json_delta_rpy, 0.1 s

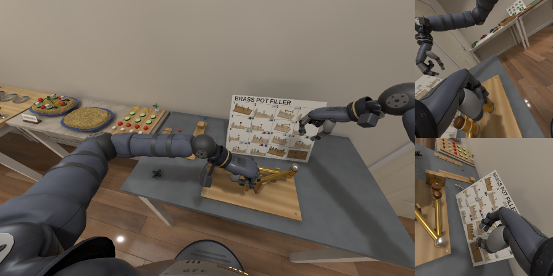R 540 -303 242, 0 0 -100, 70 71 0, 22, tips 15 29 124, 23 66 126, 7 65 125, -10 40 66, -22 39 60. L 350 -100 148, -9 -33 -94, -2 94 -33, 0, tips 21 -44 80, 17 -51 126, 6 -44 74, -10 -40 66, -22 -39 60. Base. Camera 128 9 611, 67 11 -73, 16 -99 0

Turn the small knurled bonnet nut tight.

{"left": {"position": {"x": 6.7, "y": 8.6, "z": -0.5}}, "base": {"forward": -0.1, "left": 0.0, "turn_left": 0.0}}
